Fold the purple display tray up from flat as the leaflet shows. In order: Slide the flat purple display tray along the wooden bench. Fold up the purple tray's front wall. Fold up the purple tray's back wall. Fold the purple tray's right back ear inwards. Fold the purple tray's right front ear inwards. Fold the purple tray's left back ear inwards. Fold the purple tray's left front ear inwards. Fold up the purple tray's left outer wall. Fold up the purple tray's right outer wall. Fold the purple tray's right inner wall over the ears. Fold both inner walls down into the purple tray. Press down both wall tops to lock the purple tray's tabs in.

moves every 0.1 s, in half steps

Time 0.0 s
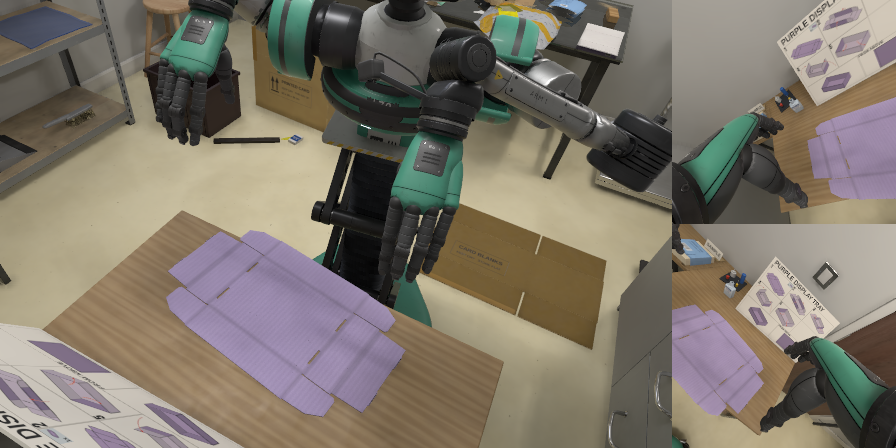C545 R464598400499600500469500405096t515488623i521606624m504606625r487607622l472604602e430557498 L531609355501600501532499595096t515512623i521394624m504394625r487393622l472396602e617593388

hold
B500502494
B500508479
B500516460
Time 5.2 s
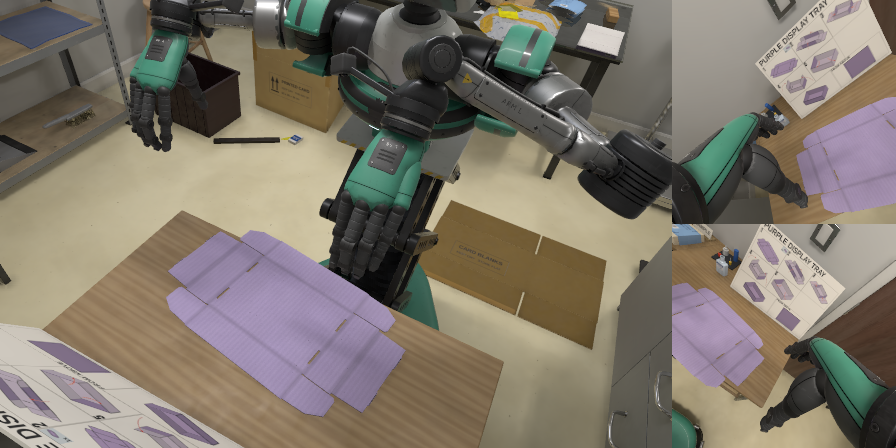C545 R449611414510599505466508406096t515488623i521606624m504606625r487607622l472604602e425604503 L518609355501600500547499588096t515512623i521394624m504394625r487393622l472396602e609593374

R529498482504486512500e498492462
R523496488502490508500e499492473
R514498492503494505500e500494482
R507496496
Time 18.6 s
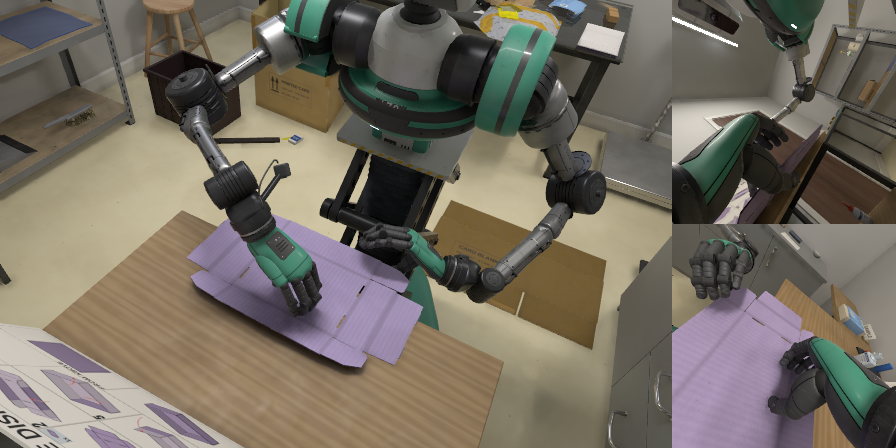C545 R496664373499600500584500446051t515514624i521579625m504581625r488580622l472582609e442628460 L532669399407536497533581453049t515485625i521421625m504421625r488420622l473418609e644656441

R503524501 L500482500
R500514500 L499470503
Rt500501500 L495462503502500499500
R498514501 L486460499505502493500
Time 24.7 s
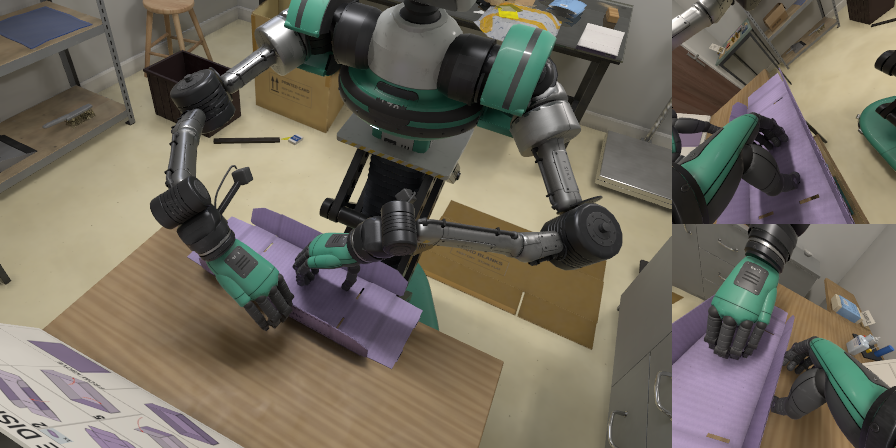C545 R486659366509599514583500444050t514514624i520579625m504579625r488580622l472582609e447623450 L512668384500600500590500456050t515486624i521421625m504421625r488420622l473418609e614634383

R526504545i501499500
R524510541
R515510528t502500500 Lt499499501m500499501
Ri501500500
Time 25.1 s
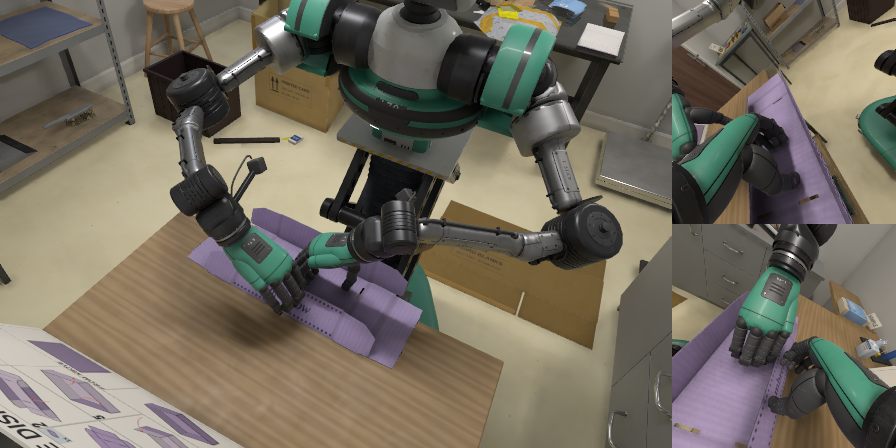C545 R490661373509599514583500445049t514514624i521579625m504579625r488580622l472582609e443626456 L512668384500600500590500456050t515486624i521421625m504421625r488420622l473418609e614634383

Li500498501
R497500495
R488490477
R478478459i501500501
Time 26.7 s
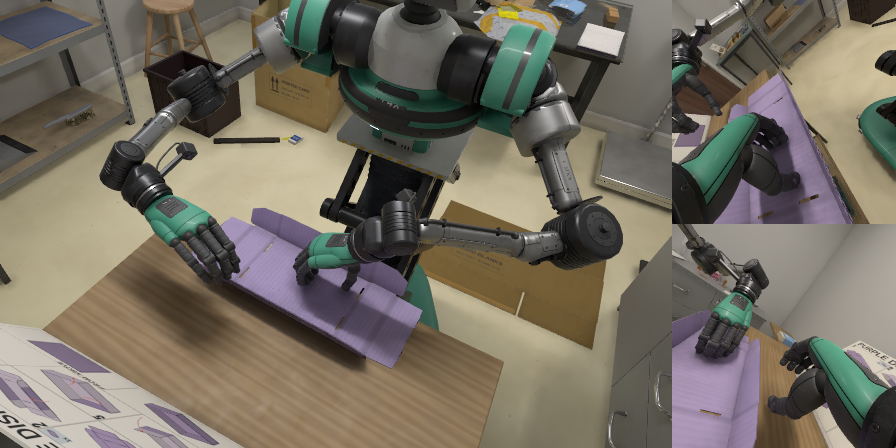C545 R467647370544584468564445446050t515514624i521579625m504579625r488580622l472582609e437635477 L512668384499600500590501457050t515486624i521421625m504421625r488420622l473418609e614634383

R459490517472508477500e505526543
R461492516474508477500
R473496510484506486500
R490500503494502494500
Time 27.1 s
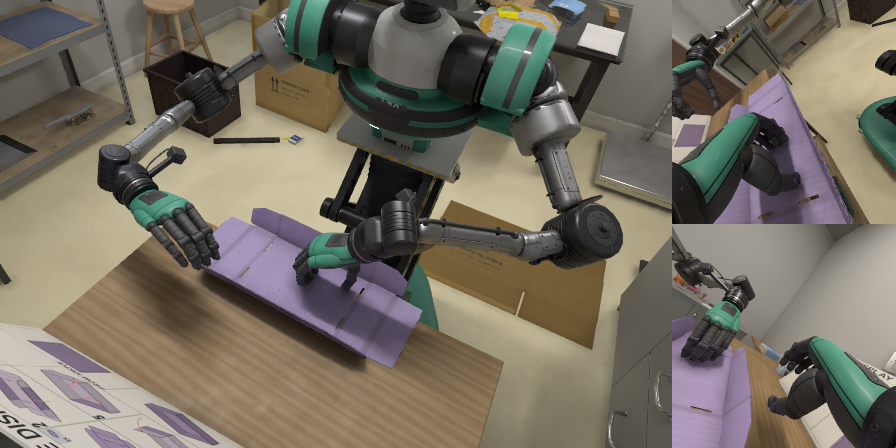C545 R460644373553569451552428454050t515514624i521579625m504579625r488580622l472582609e438640485 L512668384499600500590501457050t515486624i521421625m504421625r488420622l473418609e614634383

hold
Lm499500500
Lt499498501
R499502498
R500526500
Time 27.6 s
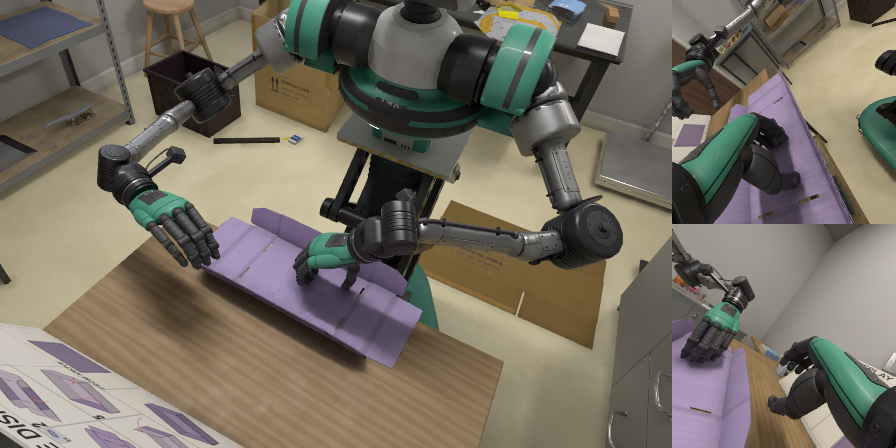C545 R460644373554569452552428454050t515514624i521579625m504579625r488580622l472582609e438640485 L512668384500600500590500457050t515486625i521421625m503421625r488420622l473418609e614634383

R502566504 Lm501500500
R505578518 Li500498500
R509550538 Lt498499500
R519512549e493500558
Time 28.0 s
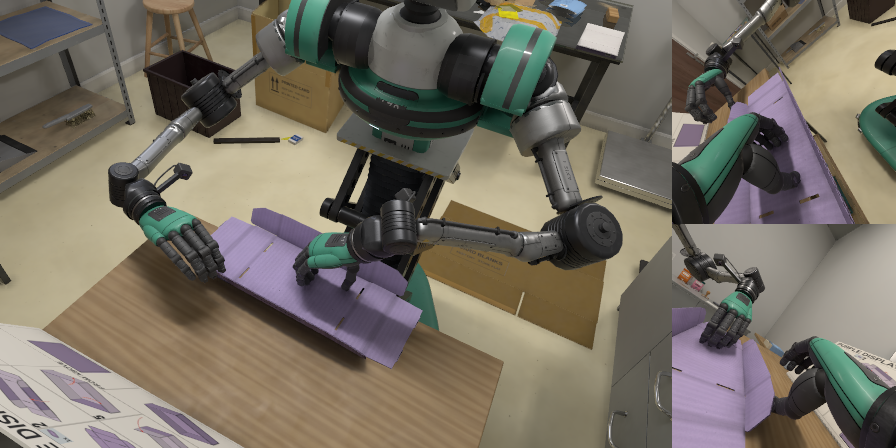C545 R461656377554569452552428454050t515514624i521579625m504579625r488580622l473582609e441645489 L512668384500600500590500457050t515486625i521421625m504421625r488420622l473418609e613634383

R535488545e487492557 Lt498499499
R550480530
R560482511 Lm500499500
R563488491
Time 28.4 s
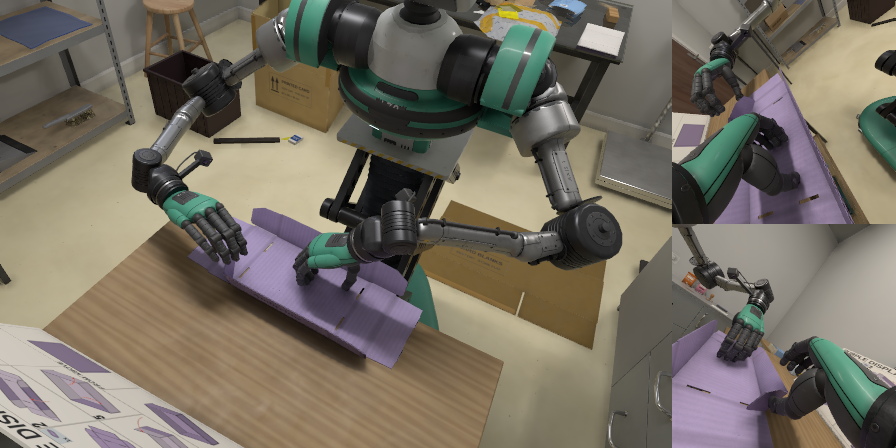C545 R471653384553569452552428454050t515514624i521579625m504579625r488580622l472582609e439644498 L512668384500600500590500457050t515486624i521421625m504421625r488420622l473418609e614634383

R560498473
R545502469t501501500
R522502482
R486494503 Lt498498500i500498500
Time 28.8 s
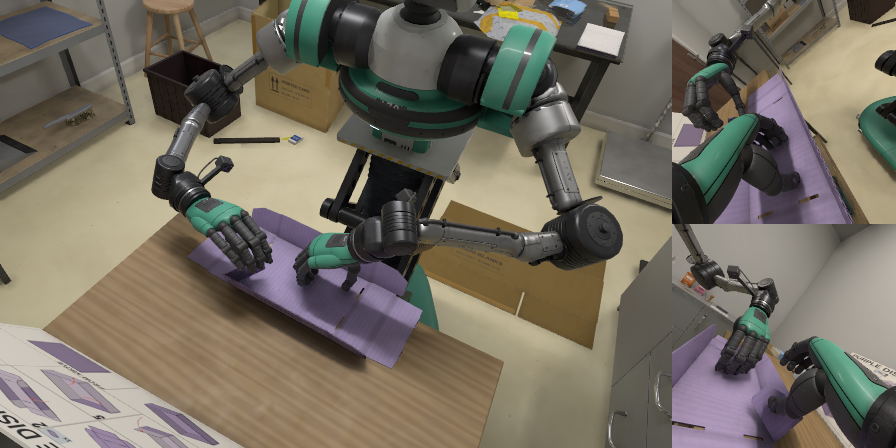C545 R480653379554569452552428454050t515514624i521579625m504579625r488580622l472582609e441646494 L512668384500600500590500457050t515486624i521421625m504421625r488420622l473418609e614634383

R447482528t500501500e485480526
R436468541e478470539
R457454543e479468541 Lm499500501
R494460553500500500500e486470555
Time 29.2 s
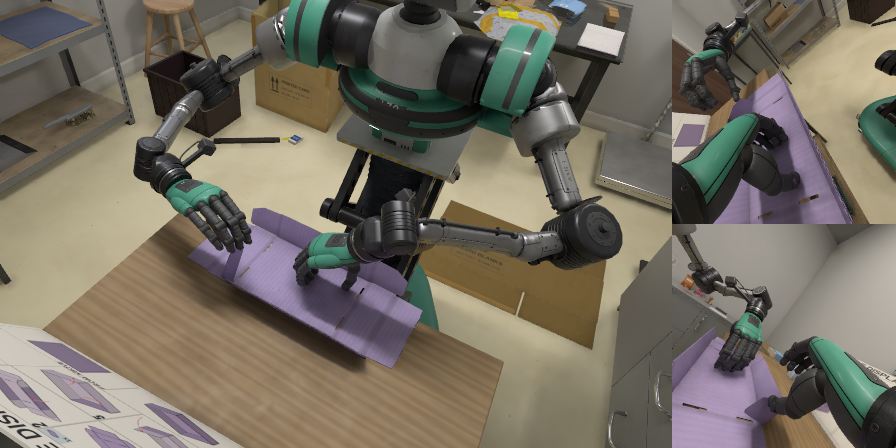C545 R471647386554569452552428454049t515514624i521579625m504579625r488580622l472582609e437641500 L512668384500600500590500457050t515486624i521421625m504421625r488420622l473418609e614634383

R525480577e492468583
R544500595e497460601 Lt498498501
R548508599e503454603 Li501499501m500499501
R547510593e511456594
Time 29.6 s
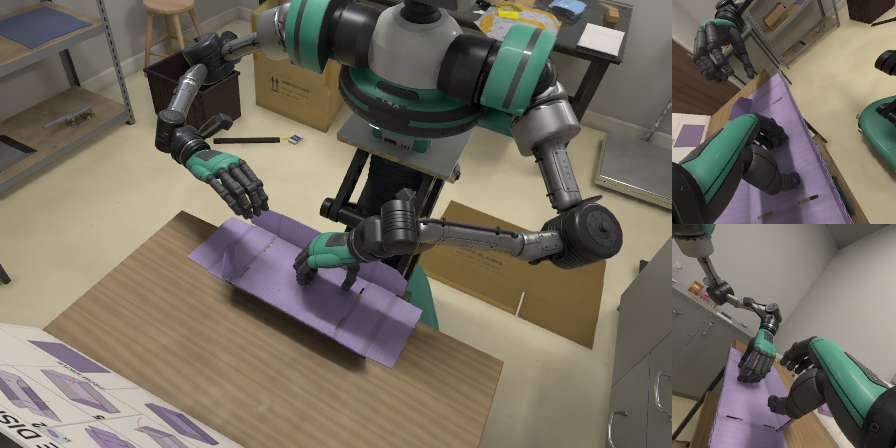C545 R478645404553569451552428454049t515515624i521579625m504579625r488580622l472582609e436633519 L512668384500600500590500456051t514486625i521419625m503421625r488420622l473418609e614634383

R547522584e532488585 Lt499498500i500501500
R537538569e547524568
R515560537 Lm500498500
R493564499 Li500501500
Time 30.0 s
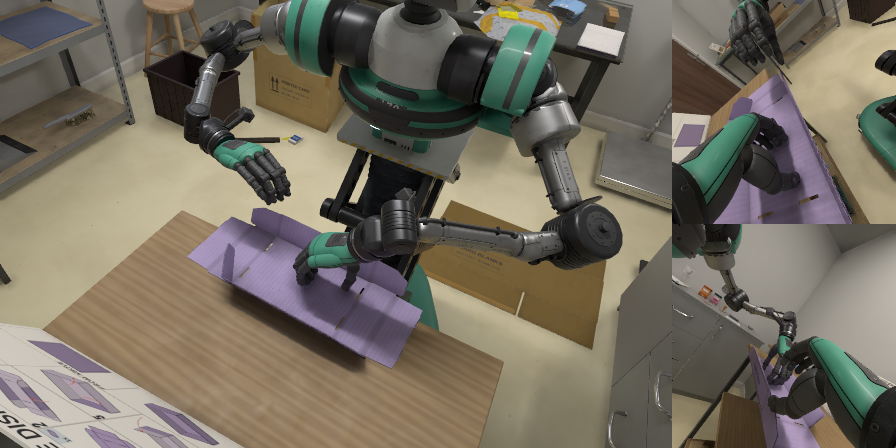C545 R485652418554569451552428454049t515515624i521579625m504579625r488580622l473582609e444634533 L512668384500600500590500457050t515486625i521419625m504421625r488420622l473418609e613634383

R476536467 Li500502500
R472504451
R483486443
R500484441t499500500
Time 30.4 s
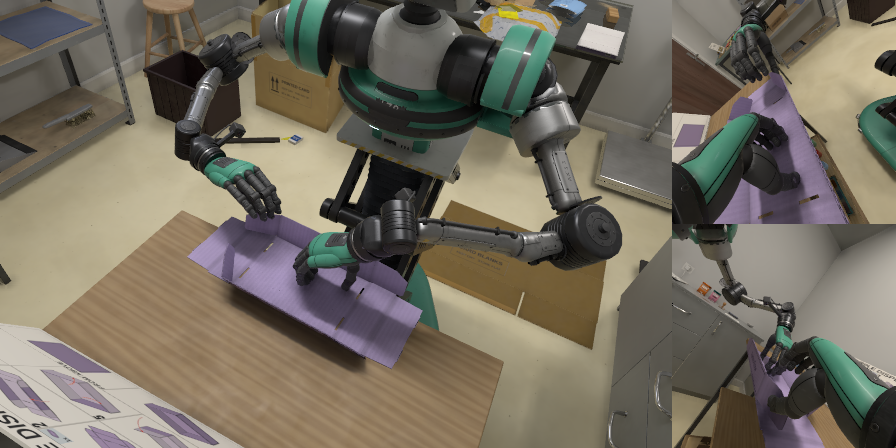C545 R481655410554569452552428454049t516514624i521579625m504579625r488580622l473582609e442639525 L512668384500600500590500457051t515486625i521420625m504421625r488420622l473418609e613634383

R518486440 Lt499498499
R534490448t499500500 Li500503500
R547496461e498512462
R548500475e499506476
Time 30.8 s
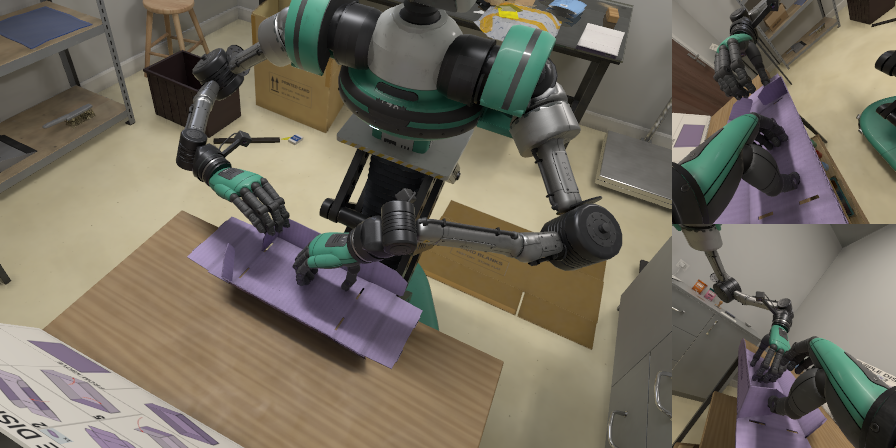C545 R487653400554569452552428454050t515514624i521579625m504579625r488580622l472582609e441643515 L512668384499600500590501456051t515486624i521420625m504421625r488420622l473418609e614634383

R530500489 Lt499497500i499503500
R497496504
R454486524 Lt500497500
R437472536501500502500 L502500495
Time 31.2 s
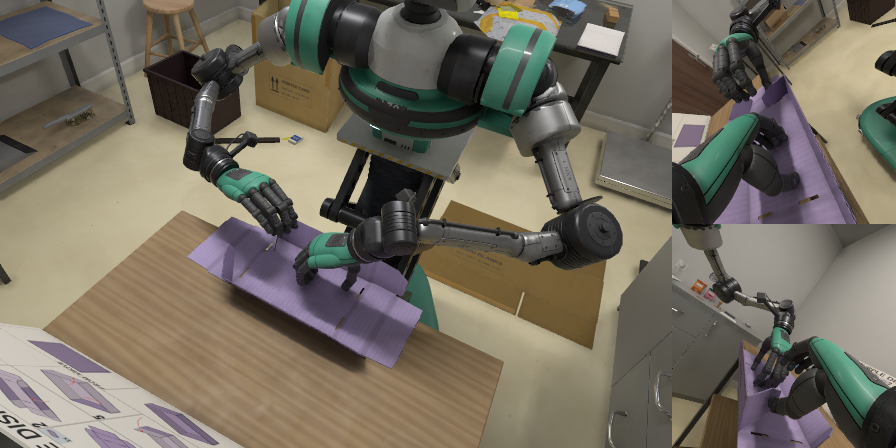C545 R487652401554569452552428454050t515514624i521579625m504579625r488580622l473582609e440642515 L512668384499600500590501456051t515486624i521420625m504421625r488420622l473418609e614634383

R454456529505498504500 L507464483
R485454510508496511500 L509436466502498504500i500503500
R507472487515496519500 L508440451508496519500t500501500i500499500
R517496473520494525500 L506464443511496530500t500502501m500501500
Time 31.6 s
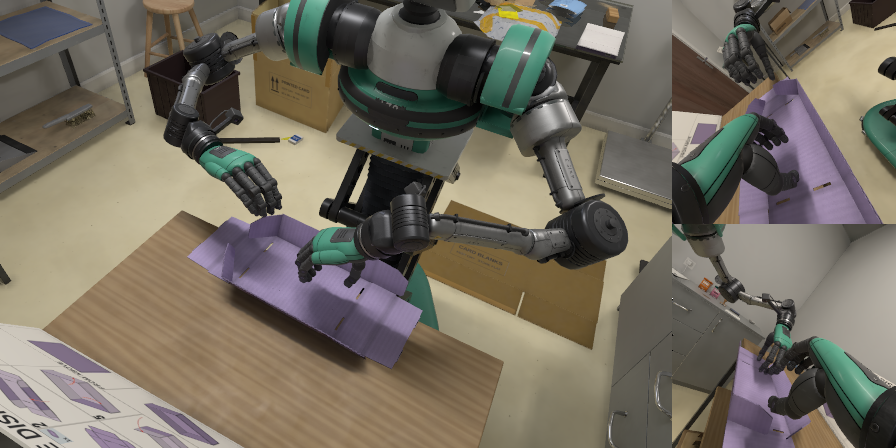C545 R482645404549576457558435451050t515514624i521579625m504579625r488580622l473582609e436634516 L513659378495600502590505457048t515484624i521423625m504419626r488420622l473418609e615631382

R518506466521494527500 L506478438513494534500
R517508464521494527500 L505478436514494535500
R518508466521494527500 L506478438514494535500
R521508466521494527500 L506480438514494535500
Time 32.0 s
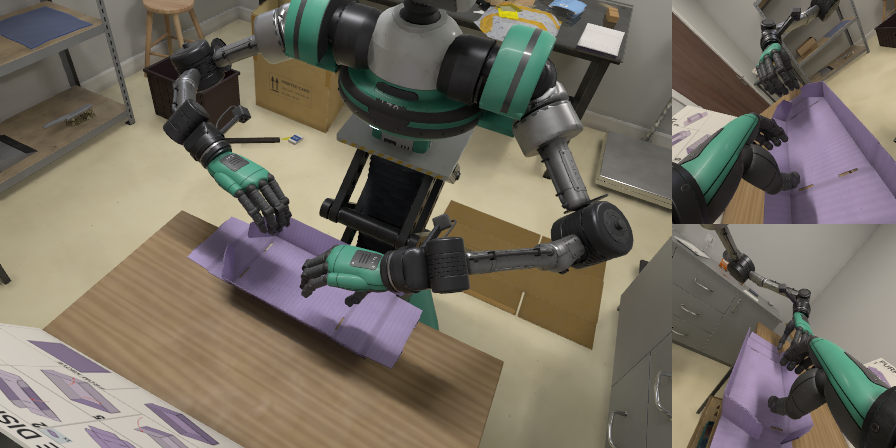C545 R485647397534590472571456445050t515514624i521579625m504579625r488580622l473582609e432632501 L513654365470595511587532463050t515486625i521421625m504420626r488420622l473418609e619634385

R521508466522494529500 L504480439513494534500
R521508466522494529500 L504480439513494534500
R520508465521494527500 L502480440514492535500
R520508465519496528500 L504482439513492536500
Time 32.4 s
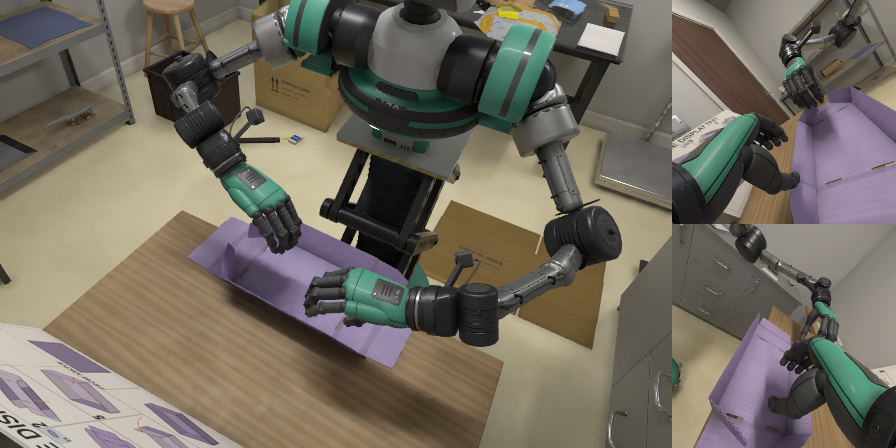C545 R488649391516598488580480444050t515514624i521579625m504579625r488580622l473582609e433632483 L512650353448583518578556471050t515486625i521421625m504420626r488420622l473418609e618639387

R521508466520496530500 L503482442512494535500
R517506473518496525500 L503484451511496528500
R510504485509496513500 L501492472507498517500
R503502496 L500496491503498505500
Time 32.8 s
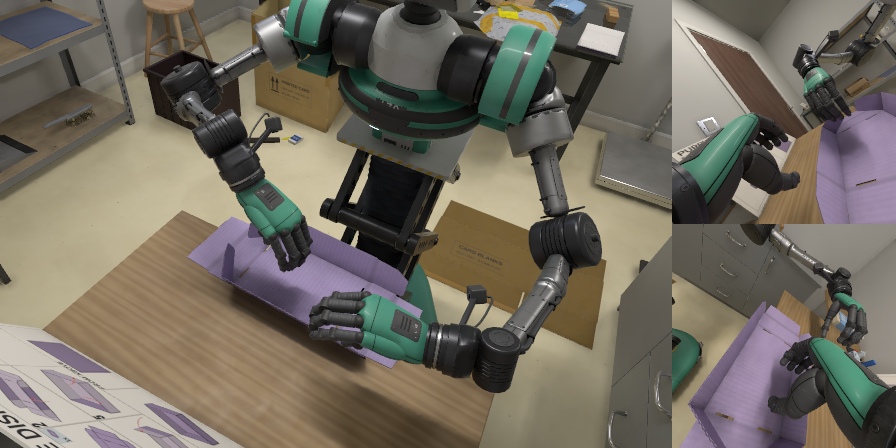C545 R491651385500600500583500444050t515514624i521579625m504579625r488580622l473582609e437629469 L512646343432569522566572478050t515486625i521421625m504420626r488420622l473418609e612642387

R499500503500500500500
hold
hold
R500546500e499510512 L500502500
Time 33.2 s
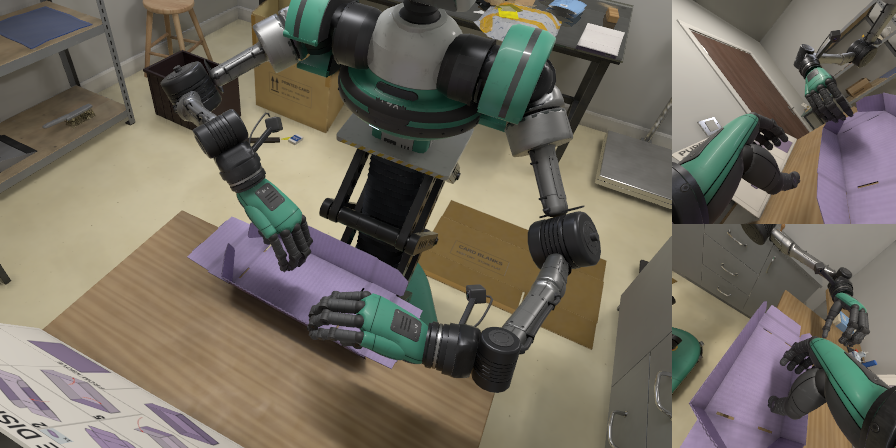C545 R491651386500600500583500444050t515514624i521579625m504579625r488580622l473582609e437629469 L512646343431569522566572479050t515486625i521421625m504420626r488420622l473418609e612642388

R500588500 L500508500
R499588503 L501544502e500508504
R501552502 L505576504500502500500e499518512
R500528500 L519566519e518520522
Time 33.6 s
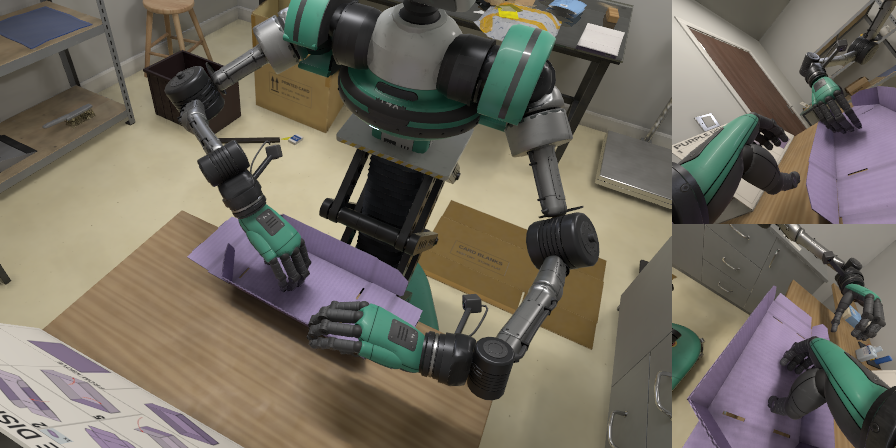C545 R491666386500600500583500445050t515514624i521579625m504579625r488580622l473582609e438633472 L512654344432570522566572479050t515486625i521421625m504420626r488420622l473418609e612644389

R500520500 L532530535
L529494550
R501510502m500501500 L512484561
Rt500501500 L489480560t501500499
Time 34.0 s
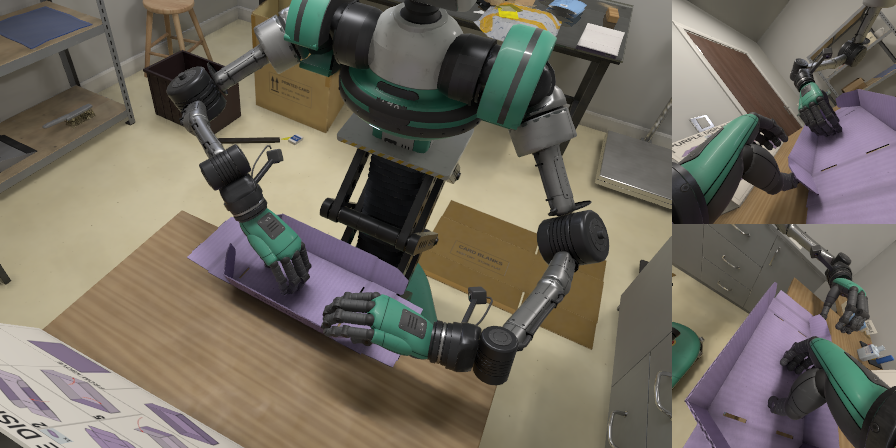C545 R491667386500600499583500444050t515513624i521579625m504579625r488580622l473582609e438634473 L518656353432569522566572479050t514486625i521421625m504420626r488420622l473418609e621647394

L470484554
Ri500500501 L453492543
Rm501501501 L446498531
L461500516e483502493
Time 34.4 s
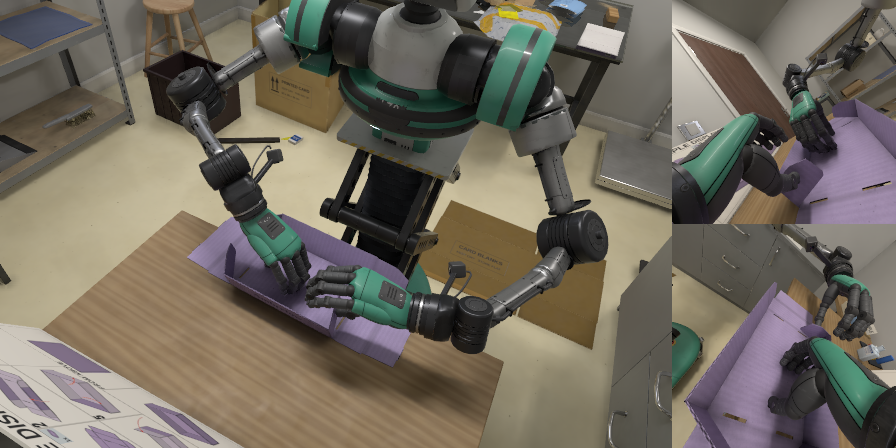C545 R491667385500600499583500444050t515513624i521579625m504579625r488580622l473582609e438634473 L510654362432570523566572479050t515486624i520421625m504420626r488420622l473418609e620648396

Rt501502500 L489500501
Ri500501500 L532488479
L563474464
L567460476
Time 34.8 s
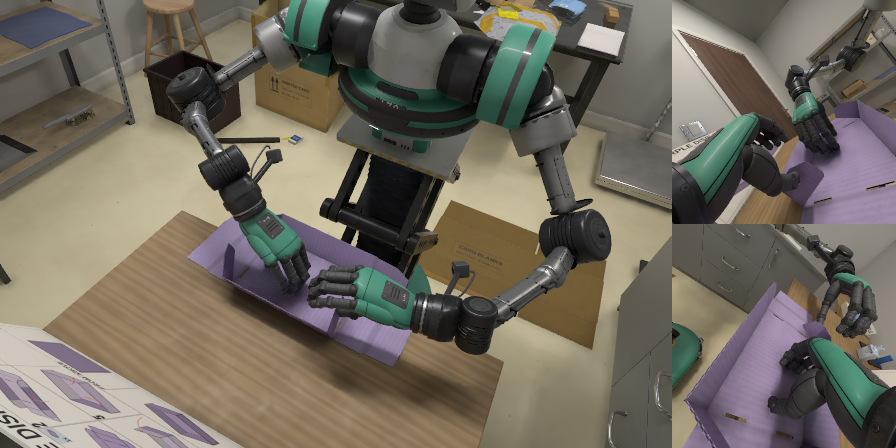C545 R491667385500600499583499444050t515513624i521579626m504579625r488580622l473582609e438634473 L514652360432569522566572479050t515486624i521421625m504420626r488420622l473418609e623646395

Rt500503500m499500500 L552456504
L549470546
Rm499501500 L557492578e589476548
L564506595500500500500
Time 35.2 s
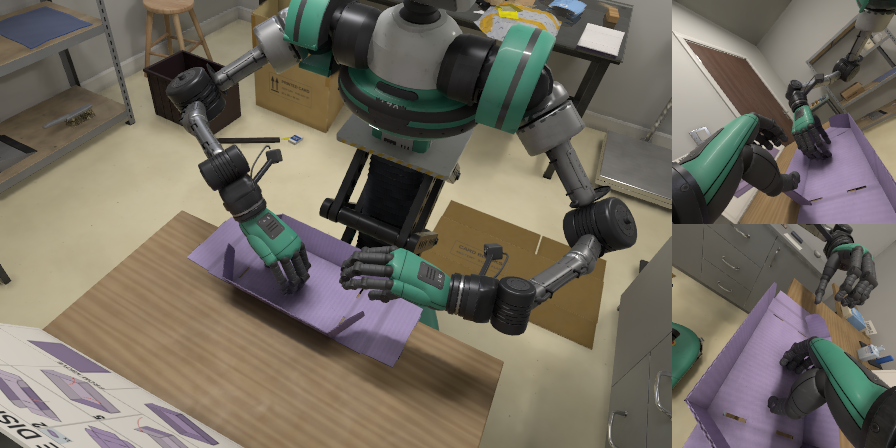C545 R491667386500600499583499445050t515514624i521579626m504579625r488580622l473582609e438634473 L525646367432570522566572479050t515486624i520421625m504420626r488420622l473418609e636642400

Ri500501500 L563508598
L558516592500502500500
Rt501503500 L548528581e561470563
L529552546e531494545
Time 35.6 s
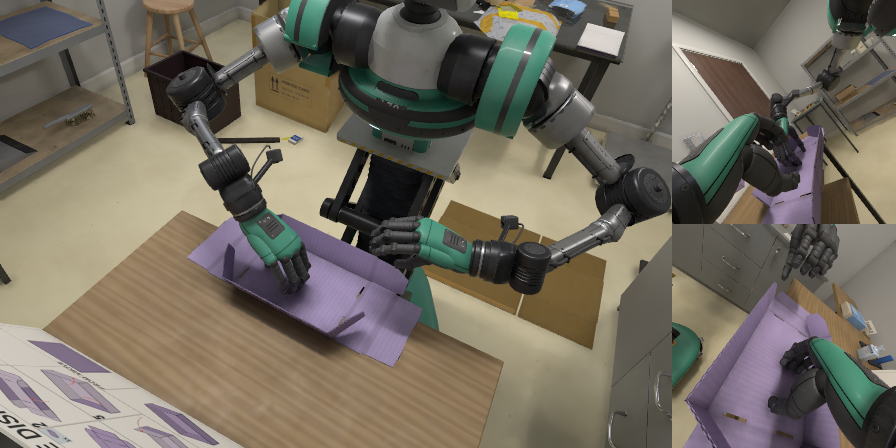C545 R491667386500600499583500444050t515514624i521579625m504580625r488580622l473582609e438634473 L537649386431569522566572478050t515486624i520421625m504420626r488420622l473418609e653635414

Rt501503500 L509568509
Rt501503500m501500500 L492548472
L478514455
L464488453
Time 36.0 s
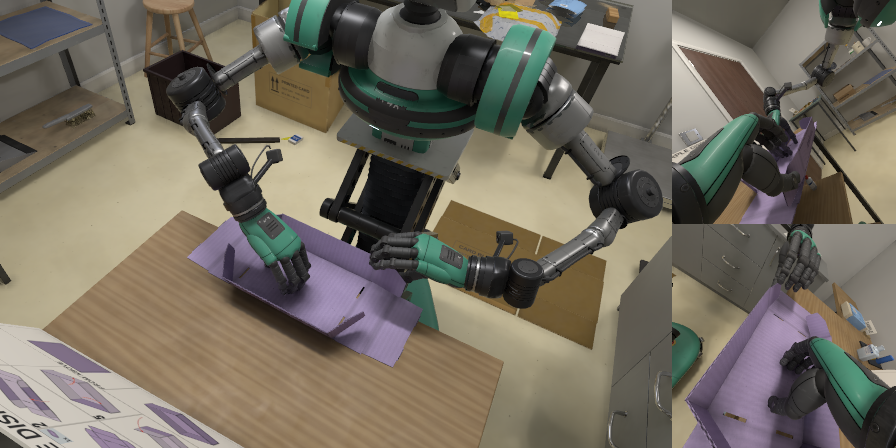C545 R491667386500600499583500444050t515514624i521579625m504580625r488580622l473582609e438634473 L537658384431569522566572478050t516486624i520421625m504420626r488420622l473418609e650640415

L453482466t499500501
L444480484
Rt501504500m500500501 L441486500
L443494517e471512479
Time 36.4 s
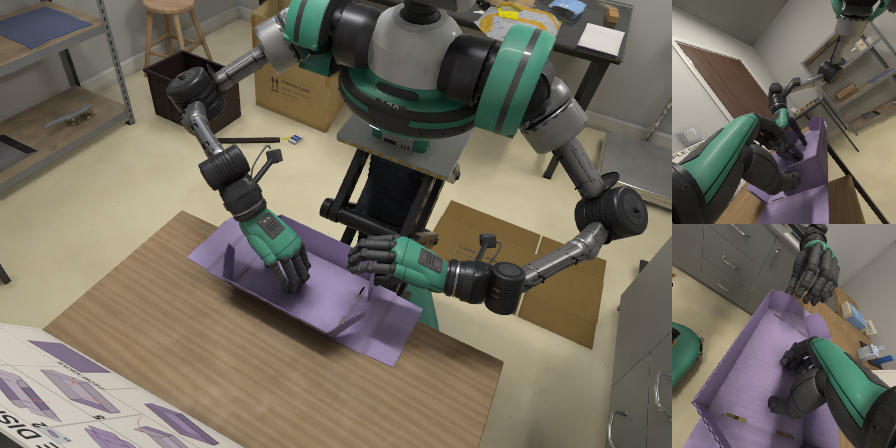C545 R491667386500600499583500444050t515514624i521579625m504580625r488580622l473582609e438634473 L528655379432570523566572478051t515487625i520421625m504420626r488420622l473418609e641644407

L451500526t499498500e480508488
L468502521
L494498506
L534488482
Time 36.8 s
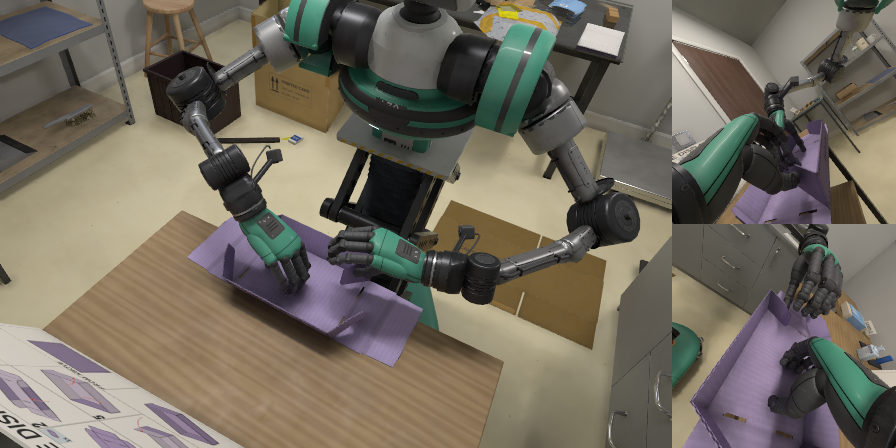C545 R491667385500600499583499445050t515515624i521579625m504579625r488580622l473582609e438634473 L519654383432570522566572478050t514486625i520421625m504420626r488420622l473418609e639645406

Rm499500500 L564474464
L573464463501500502500t501500500
L568460471502500504500
L569480468504500507500e529480516
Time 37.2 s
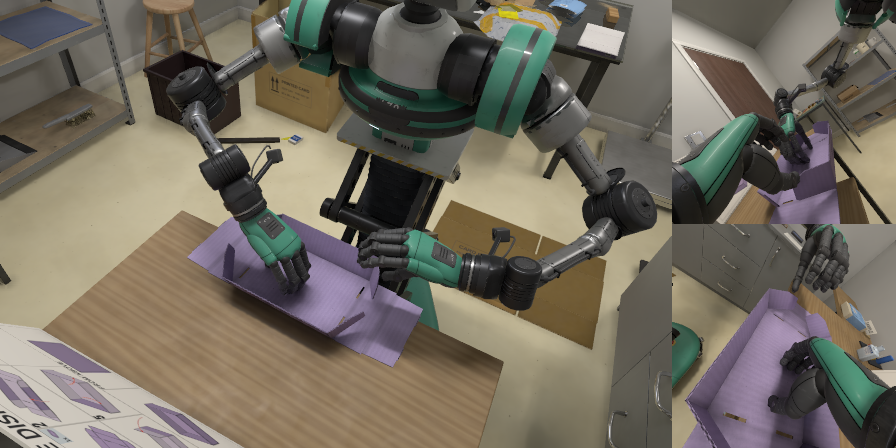C545 R491667386500600499583500445050t515515624i521580625m504579625r488580622l473582609e438634473 L533648377431568522565573479050t515485625i520421625m504420626r488420622l473418609e646640408

Rt501503500 L572506457505500509500e519494519
L572532457504500507500e511504521
L571544462
L566554467501502502500e494526523
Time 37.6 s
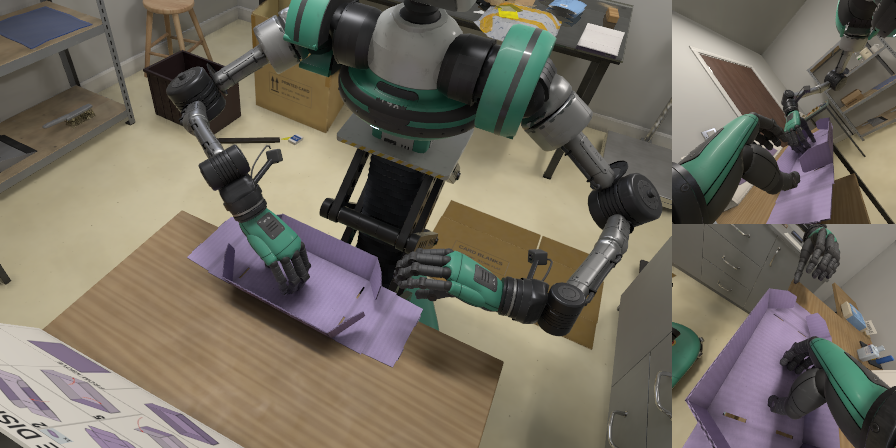C545 R491667386500600499583500445050t515515624i521580625m504579625r488580622l473582609e438634473 L547652369427565523562576480050t515486625i520421625m504420626r488420622l473418609e649639413

L562556472e490528519
L540538481
Rt501502500m500500501 L516516492
hold
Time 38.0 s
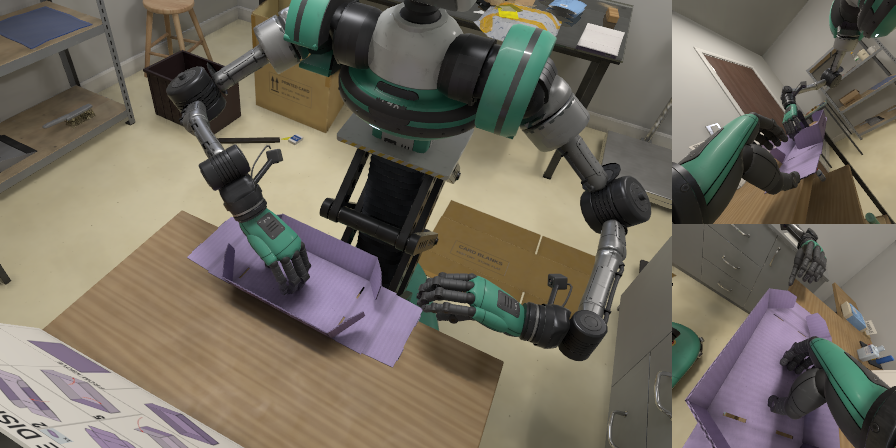C545 R491667385500600499583500445050t515514624i521579625m504579625r488580622l473582609e438634473 L555659365427564524561577480050t515486625i520421625m504420626r488420622l473418609e647643415

hold
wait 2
Ri501500500
Rm501501501 L499502498
Rm501501500
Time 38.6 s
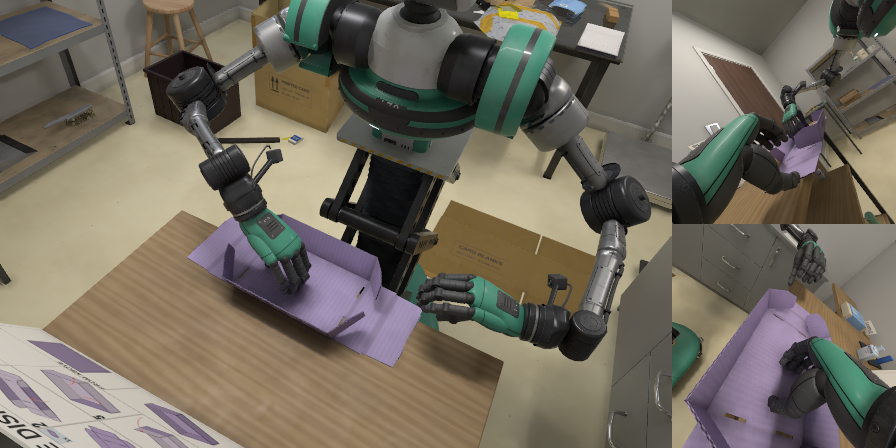C545 R491667385500600499583499444050t515514624i522580625m504579625r488580622l473582609e438634473 L555659365427564524561577480050t515486625i520421625m504420626r488420622l473418609e647643415

Ri500499500
hold
Rt500502500i499499500
L498518501500498500500t500495500i501505500m500505500r500505500l500504500
L495552507500496500500l500509500
L483566516t500495500i500505500m500506500r500505500l500504500
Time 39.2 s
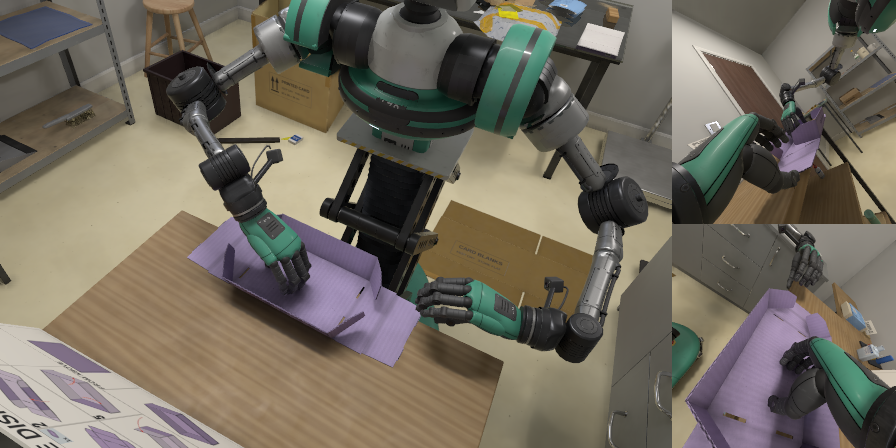C545 R491667385500600499583500444050t515514624i521580625m505579625r488580622l473582609e438634473 L555664366427564523561577481043t515482625i521425625m504424626r488423622l473422610e647645416

Rm500501501 L467548522t500495500i500505500m500506500r500505500l500503500
Ri499499500m499501501 L458514523t500494499i500503500m500502500r500504500l500503500
L459484522t501481495i500509498m500505498r500503500e502500499
L464464513t500496499i500502500m500502500e504492491
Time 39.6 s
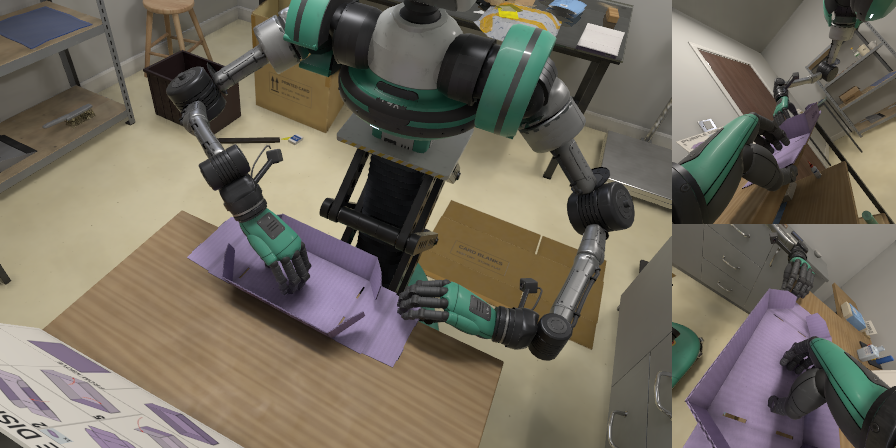C545 R491667386500600499583499445050t515514624i521579625m504579625r488580622l473582609e438634473 L548668370427564523561577481029t515474624i521431625m504429625r488428622l473427610e644648418

L466452500t500503500i500499500m500501500e497492481
L458448486t499509502m500499501e485496472
L450452479t499506501
L448458483t499503501
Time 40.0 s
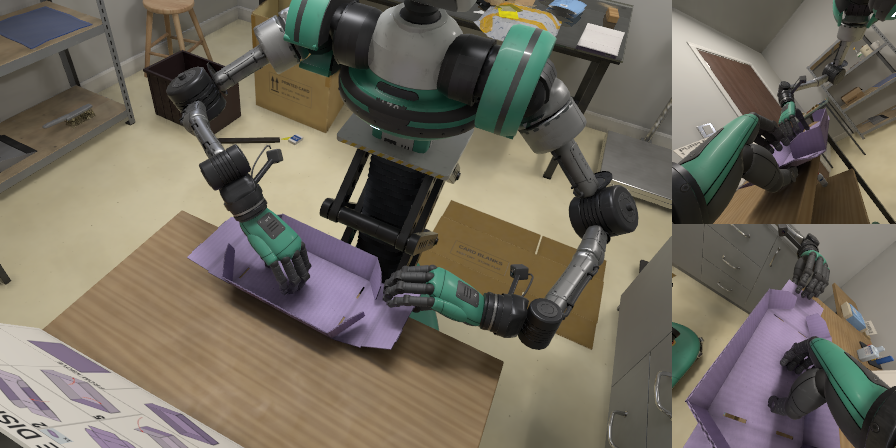C545 R491667386500600499583500445050t515514624i520579625m504579625r488580622l473582609e438634473 L541660369427564523561576481033t515478624i521430625m504430625r488429622l473427610e642647412

L448460491
Ri501499500 L451462506t500499500
L452466516t500497500
L451474524t500496500
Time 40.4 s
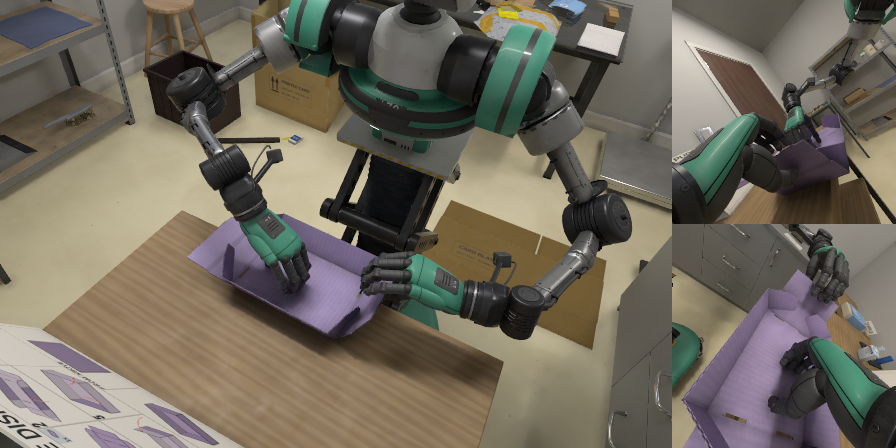C545 R491667386500600499583500445049t515514624i521579625m504579625r488580622l473582609e438634473 L529651369427565523562576481036t515481625i521430625m504430625r488429622l473427610e637648407

L447484528t500496500e485504490
Rt501503500 L445494529t500496500e482506492
Ri500500499m500502500 L445506529t501496499e478512493
L458508523t501496499
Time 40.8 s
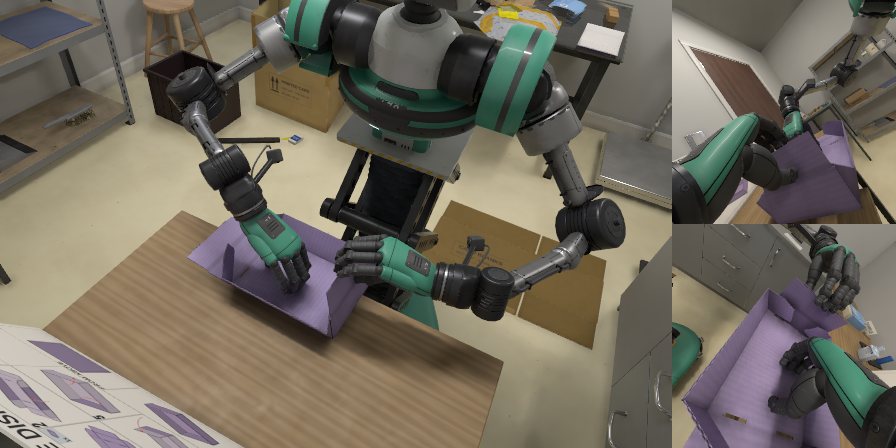C545 R491667386500600499583500445049t515514624i521578625m504579625r488580622l473582609e438634473 L519650375427565523562576481035t514479625i521430625m504430625r488428622l473427610e633649405

Ri500501500 L477506512t501495499
L511492492t501495499
Rt501502500 L550478471t501496499
L573458459
